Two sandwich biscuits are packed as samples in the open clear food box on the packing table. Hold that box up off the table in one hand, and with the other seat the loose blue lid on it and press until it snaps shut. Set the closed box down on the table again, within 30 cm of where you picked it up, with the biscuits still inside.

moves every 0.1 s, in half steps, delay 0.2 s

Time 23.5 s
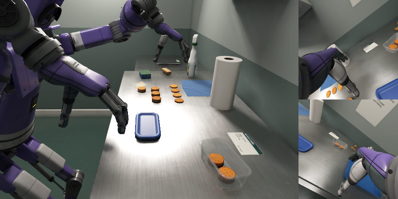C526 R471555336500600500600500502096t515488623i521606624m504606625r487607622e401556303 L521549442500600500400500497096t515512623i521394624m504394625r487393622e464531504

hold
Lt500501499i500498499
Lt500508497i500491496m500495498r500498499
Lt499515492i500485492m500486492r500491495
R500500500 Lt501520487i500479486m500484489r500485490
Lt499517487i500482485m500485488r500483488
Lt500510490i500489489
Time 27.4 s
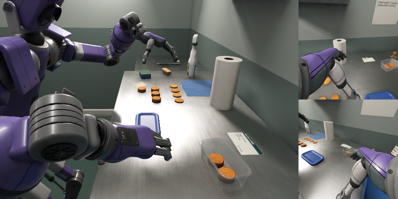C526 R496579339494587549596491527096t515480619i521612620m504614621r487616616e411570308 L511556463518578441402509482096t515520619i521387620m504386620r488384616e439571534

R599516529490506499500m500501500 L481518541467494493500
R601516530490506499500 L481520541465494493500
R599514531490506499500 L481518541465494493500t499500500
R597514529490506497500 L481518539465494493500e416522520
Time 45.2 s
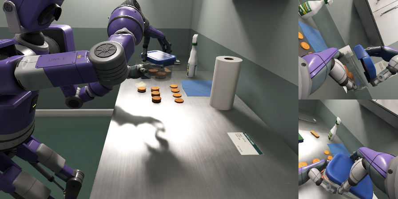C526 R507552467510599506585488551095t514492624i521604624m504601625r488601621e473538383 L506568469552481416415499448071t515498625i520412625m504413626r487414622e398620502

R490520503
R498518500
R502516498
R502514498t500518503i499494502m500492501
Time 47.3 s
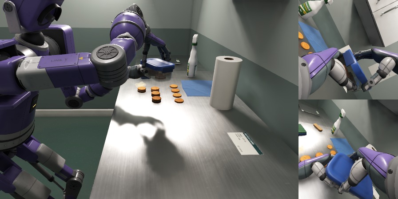C526 R506560467505600498585497552094t514493624i521604624m504601626r487601621e473540386 L506568469552481416415499448071t514498625i520412625m504413626r487414622e398620502

R500516500r501491502
R500518500
R500520498
R498522498r501492501
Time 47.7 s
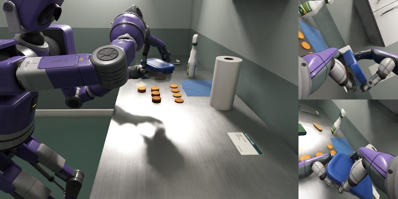C526 R506561467505600498585497552094t514494624i521604624m504601625r488601622e473541385 L506569469552481416415498448071t512498625i519412625m503412626r487414622e398620502

R498524498
R498526500e500508498
R498528500e499508496 Lt506453495i501529496m502514497r501506499
Rt502533502i500486503m500490500r500496501
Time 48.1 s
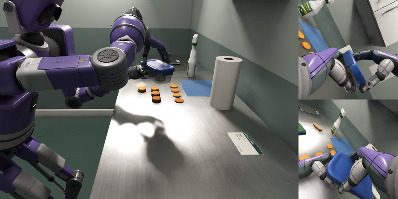C526 R506563467506600499585496552094t514494624i520604624m504601625r488601622e473542385 L506569469552482416415498448071t510498625i519412625m503412626r486413622e398620502

R498526498
hold
hold
R498516500t502530502i500487504r500496501
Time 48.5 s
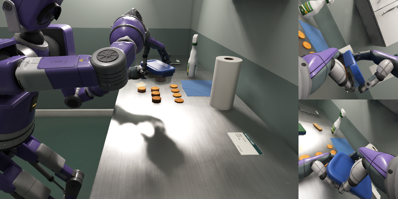C526 R506563467506600499585495552094t513495624i520605624m504602625r487602622e473542384 L506569469552482416415498448071t508497625i518411625m502411625r486412622e397619503

R498508500t502528502i501488503m500490501
R500502500t502526502i501488503m500491501r500497501 L500490498
R500500500t502525502i501488503
R500496502t502524502i500490503
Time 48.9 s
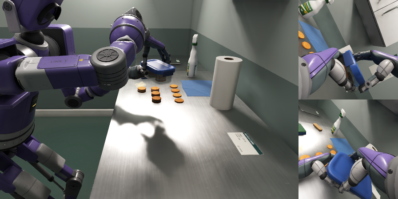C526 R506562467506600499585496552094t513495624i520606624m504603625r487603622e473541385 L506568469552481416415498448071t509497625i518411625m502411625r486412621e398619502

R500494502t501523502
R500496500
Rt501522502 Lt502455494
hold
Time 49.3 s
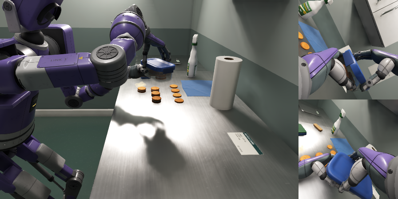C526 R506560467505600498585497552095t514495624i521606623m504603625r487603622e473540386 L506567469551481416415499448071t513497626i519410625m503411625r487412622e398619502

hold
Rt500511502i500495502m500495501r500499500
Rt499500500i500500501m500500501r500501500
Rt500499500i500500499m500501500 Lt500455494r501507500
Rt500499500i500500499m500502500r500502500
Rt500499500i500503498m500502499r500502500
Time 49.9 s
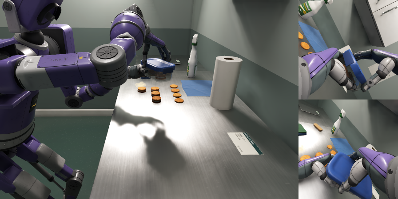C526 R506560467505600498585497552096t514493624i521609623m504604626r487604622e473540386 L506568469551481416415499448071t513497625i520410625m504411625r487412622e398619502

Rt500499500i500506497m500503499r500503499
Rt501494498i500507495m500504499r500504498
Rt501493497i501508494m500503499
Ri501504495
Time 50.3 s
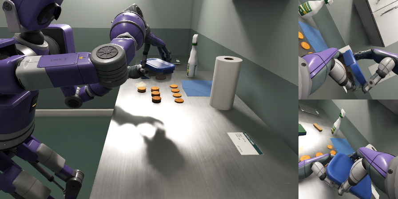C526 R506560467505600498585497552096t514489623i521612621m504608624r487607621e473540386 L506568469552481416415499448071t511497625i520411625m504411625r487412622e398619502

Rt501498499i500499500 Lt501455494r501507500
Ri500496503
Ri500495504
Ri500495504
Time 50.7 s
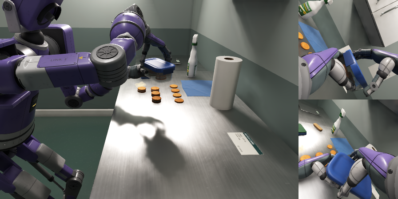C526 R506560467504600498585498552096t515484621i521614619m503609624r487609620e473540386 L506568469552481416415499448071t510497625i520411625m504411625r488411622e398619502

hold
R504500497502502500500i500497501
R509500491502504500500
R514500486502504502500
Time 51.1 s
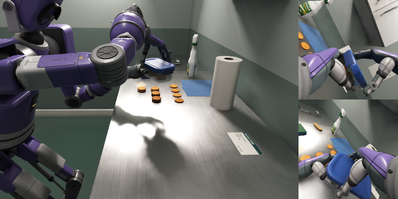C526 R506560467504600498586497552096t516485621i521609623m503609624r487609620e473540386 L506568469552481416415499448071t510497625i520411625m504411625r488411622e398619502

R514498486502504502500
R511498490
R505500495500502500500
hold
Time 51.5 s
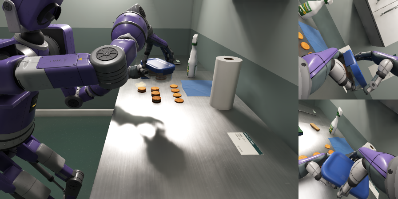C526 R509560465504600499587497549096t516485621i521609622m503609624r487609620e473540384 L506568469552481416415499448071t510497625i520411625m504411625r488411622e398619502

hold
R500500498
hold
R500500500
R500502500504500497500t499504502i500497502m501495501r500497502
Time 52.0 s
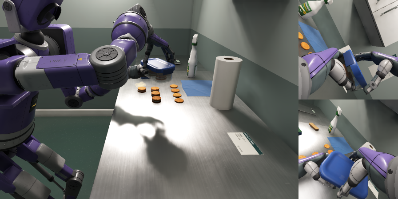C526 R509560464504600499587497549096t516485621i521609622m503609624r487609620e473540383 L506568469552481416415499448071t510497625i520411625m504411625r488411622e398619502

R500504498507500495500
R499504496507500495500t500505502i500495502m500496501r500496502
R500504498t500501500i500495502m500496501r500496500
Rm500494501r500495500 Lt505456494
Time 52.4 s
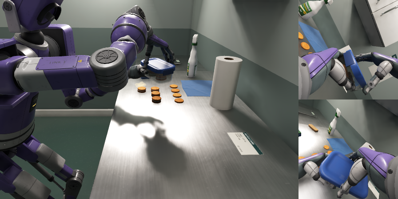C526 R509561464506600503587493549096t515486622i521606624m504605625r487606622e473542381 L506568469552481416415499448071t509496625i520411625m504410625r488411622e398619502

Ri500496501r500495500
Ri500499500m500495500r500495500
Rm500496500r500495500
Rm500496500r500495500
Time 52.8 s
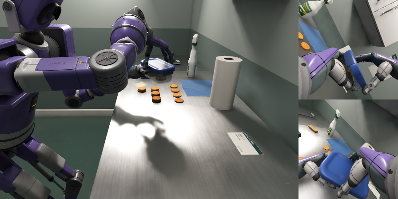C526 R509561464506600503587493549096t515486622i521602625m504599626r487600622e473543381 L506568469552481416415499448071t509496625i520411625m504410625r488411622e398619502

Rt500515504i500495502m500499500r500499500 Lt506455495
Rt500522504i500491502m500498500r500498500
Rt500527504i500488502m500496500r500497501
Rm500494500
Rt500522503m500493500r501495501
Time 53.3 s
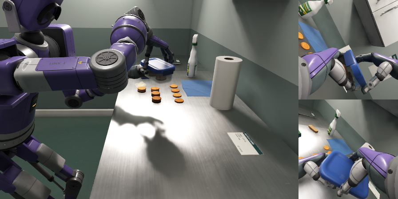C526 R509561464506600503587493549096t516489623i521601625m504599625r487599621e473543381 L506568469552481416415499448071t510496625i520410625m504410625r488411622e398619502

Rm500492500
Lt503477500i500516500m500508499r500504500
Lt501500500i500500501m500501500r500500501
Lt500501500i500499500m500499500r500499500
Lt500502500i500499500m500499500r500499500
R500500500 Lt500501501i500499500m500499500r500498500
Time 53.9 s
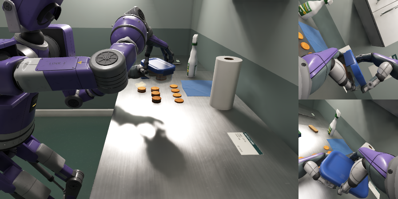C526 R509561464506600503587493549094t516490623i521600625m504599625r488599622e473543381 L506568469552481416415499448075t510498625i520408626m504409625r487409622e398619502

Lt500502501i500498500m500498500r500498500
Lt503510498i500489499m500488500r500487500
Lt505517494i501483496m501480498r500480497
Lt506523490i501480493m501481496r500482496
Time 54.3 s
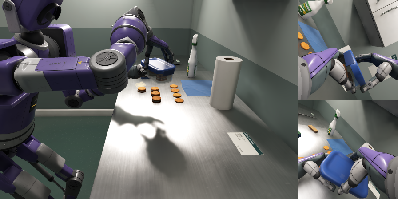C526 R509561464506600503587493549094t516491623i521600625m504599625r488599622e473543381 L506568469551481416415499448087t509505625i520402625m504404625r487404622e398619502

Lt504514493i501489495m500491496r500491496
Lt501502498i500498498m500498498
Rt498521503 Lt500494503i500503501
Lt498495502
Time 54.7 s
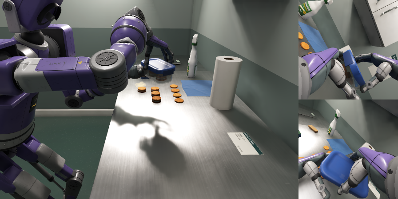C526 R509561464506600503587493549094t516491623i521600625m504599625r488599622e473543381 L506568469552481416415499448096t515524617i521386619m504387622r487387618e398619502

Lt498497501
Lt501500500
hold
hold
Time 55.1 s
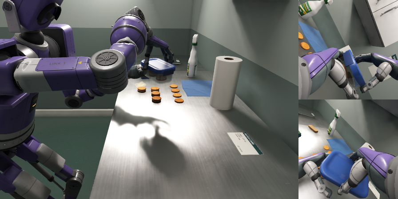C526 R509561464506600503587493549094t515490623i521600625m504599625r488599622e473543381 L506568469552481416415499448096t514518619i521388621m504387622r487387618e398619502

hold
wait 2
L495500507
L490500518
R503498494 L481500537
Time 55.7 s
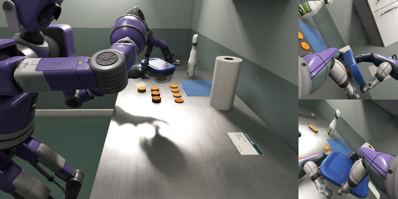C526 R509561464506600503587493549094t515490623i521600625m504599625r488599622e473543381 L505568469552481416415499448096t515519620i521388621m504387622r487387618e397619503

R510498482 L470500557
R517502463t500520503r500495501 L459500568
R520508443 L459500570
R520518423500500502500e495516432 L464500562
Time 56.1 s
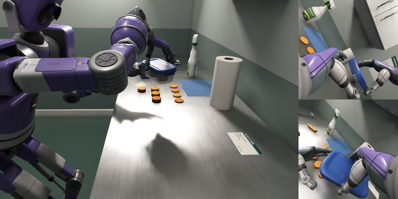C526 R511561460507600503587493549094t515490623i521600625m504599625r487599622e473543378 L499568480552481416415499448096t515519620i521388621m504387622r487387618e388614515

R510530414e489522423 L476500544
R504540411498500502500e483530420 L487498524
R500542411e474532417 L495498509
R499546409498500502500e471530421
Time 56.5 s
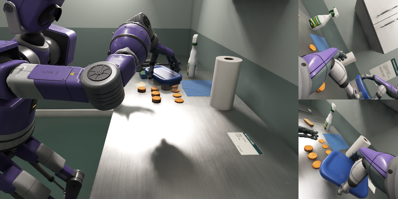C526 R514567442506600503587493549094t516490623i521600625m504599625r487599622e471549361 L493568490552481416415499448096t516519620i521388621m504387622r487387618e379605527

R500542411498500502500
R498544411499502504500 L500500500
R498544413
R498548415498500502500
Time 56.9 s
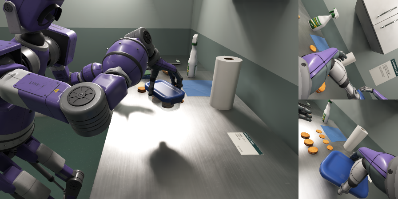C526 R514577423504600502587495548094t516490623i521600625m504599625r487599622e463556344 L493568490552481416415499448096t516519620i521388621m504387622r487387618e379605527

R499556419498500502500
R500562439
R500566468t498519503m501492501r500496501e472522476
R501558490e487516492
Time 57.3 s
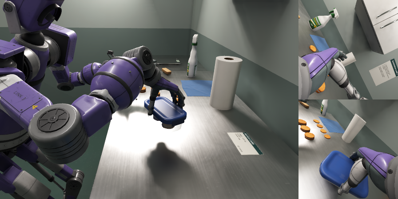C526 R514589406503600502587496548094t516490623i521600625m504599625r487599622e454562332 L493568490552481416415499448096t516519620i521388621m504387622r487387618e379605527

R500540498
R498522500
hold
hold
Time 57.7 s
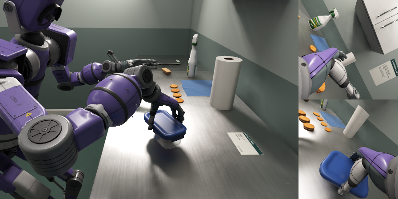C526 R514598405503600502587496548094t515490623i521599625m505599626r487599622e451565330 L493568490552481416415499448096t516519620i521388621m504387622r487387618e379605527

hold
Rt500510502i500496501m500496500r500498500
Rt500501500i500500501m500500501r500501500
Rt500499500i500501500m500501500
Rt500498500i500501500m500502500r500502500
Rt500498500m500502500r500502500
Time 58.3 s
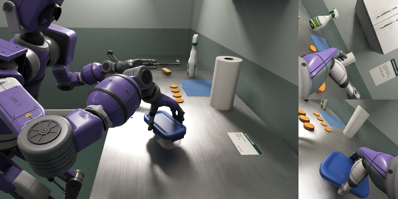C526 R514598405504600502587496548096t515489623i521604625m505600626r487601622e451565330 L493568490552481416415499448096t516519620i521388621m504387622r487387618e379605527

R500504500i500501500m500503500r500503500
Rt501497499i500507497m500508498r500508498
R500504500498500502500t501492495i500516492m500513494r500513494
Rt501490493i500513492
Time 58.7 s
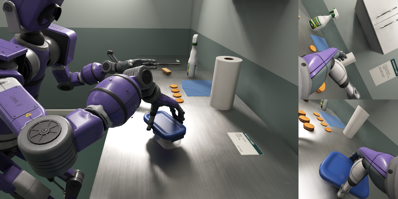C526 R514598405503600502587496548096t515484621i521605624m505604626r487605622e451565330 L493568490552481416415499448096t516519620i521388621m504387622r487387618e379605527

Rt500494495i500506496
Rt500500499i500499500
Rt500502501
Rt501502501
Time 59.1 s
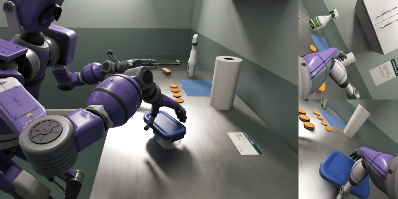C526 R514598405502600501587497548096t515476617i521616618m504615620r487615616e451565330 L493568490552481416415499448096t516519620i521388621m504387622r487387618e379605527

Rt501502501
Rt499502500
Rt499501500
hold
R500498500
R500490500
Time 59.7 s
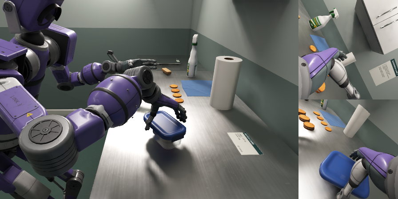C526 R514598405502600501587497548096t515479618i521615619m504615620r487615616e451565330 L493568490552481416415499448096t516519620i521388621m504387622r487387618e379605527

R500476500
R499454496
R496428488
R493412477
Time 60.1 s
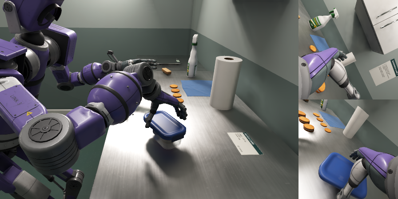C526 R514593405502600501587497548096t515479618i521615619m504615620r487615616e452562330 L493568490552481416415499448096t516519620i521388621m504387622r487387618e379605527

R489408465
R489426465
R492448473
R496470484
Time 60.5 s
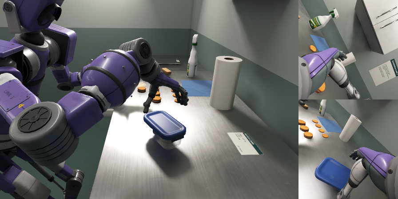C526 R512575399503600501587497548096t515479618i521615619m504615620r487615616e451555327 L493568490552481416415499448096t516519620i521388621m504387622r487387618e379605527

R499486494
R500496498
hold
hold
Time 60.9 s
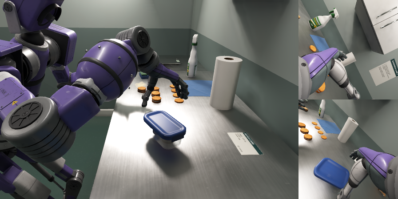C526 R511571397503600501587497548096t515479618i521615619m504615620r487615616e451553327 L493568490552481416415499448096t516519620i521388621m504387622r487387618e379605527

hold
hold
hold
hold
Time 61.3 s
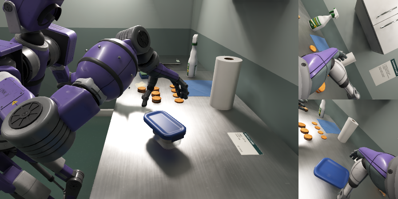C526 R511571396503600501587497548096t515479618i521615619m504615620r487615616e451553327 L493568490552481416415499448096t516519620i521388621m504387622r487387618e379605527

hold
hold
hold
hold
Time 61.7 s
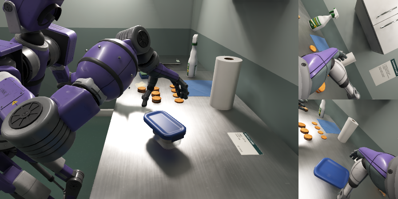C526 R511571397503600501587497548096t515479618i521615619m504615620r487615616e451553327 L493568490552481416415499448096t516519620i521388621m504387622r487387618e379605527

done
